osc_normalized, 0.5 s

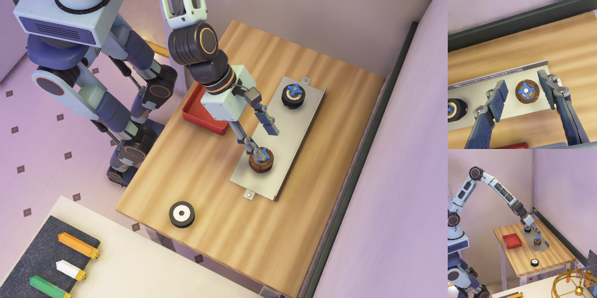R 569 -310 138, 55 -12 -83, -22 -98 0, 56. Camera 585 -753 985, -10 43 -90, 97 24 0

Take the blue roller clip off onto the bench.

[-0.005, 0.010, -0.326, 0.000, 0.000, 0.000, 0.19]
